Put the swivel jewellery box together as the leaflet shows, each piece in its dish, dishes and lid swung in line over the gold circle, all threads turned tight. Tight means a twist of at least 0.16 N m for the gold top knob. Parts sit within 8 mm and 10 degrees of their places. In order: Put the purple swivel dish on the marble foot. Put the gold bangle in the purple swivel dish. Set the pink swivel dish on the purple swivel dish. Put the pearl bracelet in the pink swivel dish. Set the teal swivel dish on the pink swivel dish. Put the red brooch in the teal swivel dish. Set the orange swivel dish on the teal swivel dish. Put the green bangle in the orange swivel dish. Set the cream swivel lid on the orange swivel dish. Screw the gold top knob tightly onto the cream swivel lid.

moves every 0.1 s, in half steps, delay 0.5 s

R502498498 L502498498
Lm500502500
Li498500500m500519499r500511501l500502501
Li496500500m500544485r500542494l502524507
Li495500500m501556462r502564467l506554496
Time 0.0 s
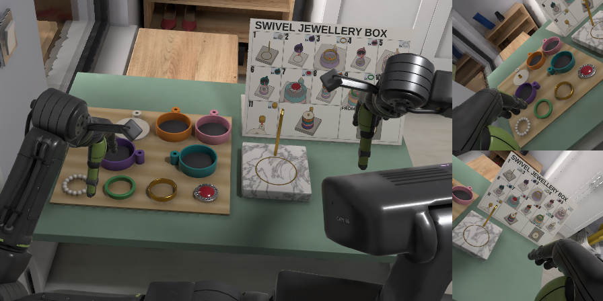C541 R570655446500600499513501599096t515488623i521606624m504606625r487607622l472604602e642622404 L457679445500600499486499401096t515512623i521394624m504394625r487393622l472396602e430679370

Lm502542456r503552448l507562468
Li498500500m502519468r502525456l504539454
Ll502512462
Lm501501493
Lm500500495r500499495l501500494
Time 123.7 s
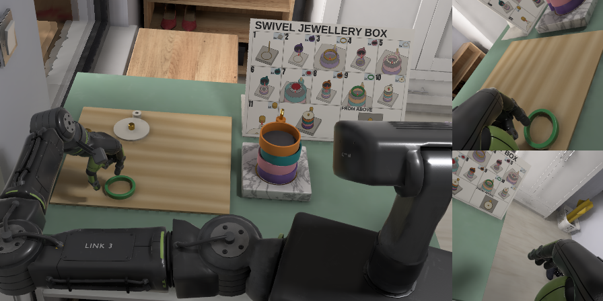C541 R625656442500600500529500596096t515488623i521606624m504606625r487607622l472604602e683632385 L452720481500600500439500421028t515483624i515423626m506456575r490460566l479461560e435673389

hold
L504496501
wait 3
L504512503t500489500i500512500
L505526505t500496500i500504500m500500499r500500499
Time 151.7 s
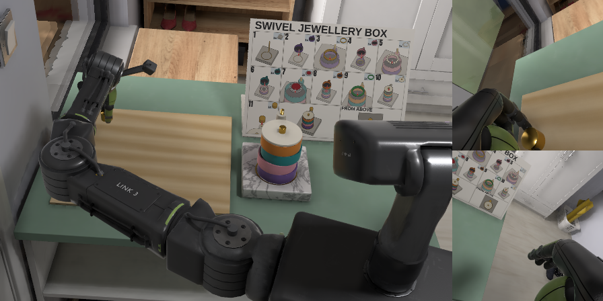C541 R625656443500600499529501596096t515488623i521606624m504606625r487607622l472604602e683632385 L447711530500600500538500408012t515471624i515434625m507455563r490458556l478458551e447666431

L603456485
L601458485498504500500e529476532
L601458485
L601462485
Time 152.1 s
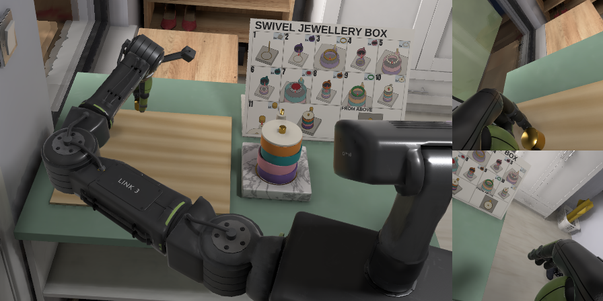C541 R625656443500600499529501596096t515488623i521606624m504606625r487607622l472604602e683632385 L468700528499600500537501407012t515471624i515434625m507455563r490458556l478458551e448663433

L605464483500504498500
L605466485
L605468485
L605472483500502500500e560472540
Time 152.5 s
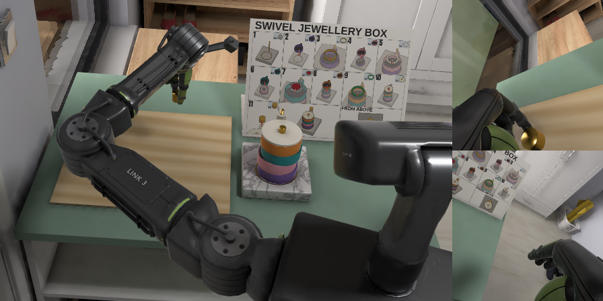C541 R625656443500600499529501596096t515488623i521606624m504606625r487607622l472604602e683632385 L490691525499600500534500406012t515471624i515434625m507455563r490458556l478458551e453660439

L607476484500504500500e564472539
L605484483e568478537
L601494485e569484534
L584506488
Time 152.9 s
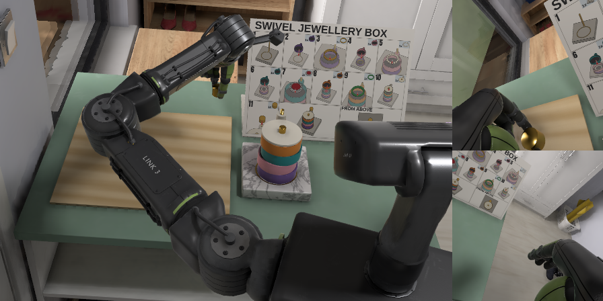C541 R625656443500600499529501596096t515488623i521606624m504606625r487607622l472604602e683632386 L513684522500600500533500406012t515471624i515434625m507455563r490458556l478458551e462655448

L561518489
L532526494
L511526496
L502516498
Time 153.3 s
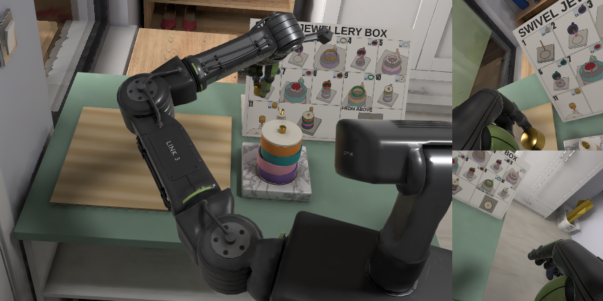C541 R625656443500600500529500596096t515488623i521606624m504606625r487607622l472604602e683632386 L536680519500600500531500405012t515471624i515434625m507455563r490458556l478458551e476650456

hold
hold
hold
hold
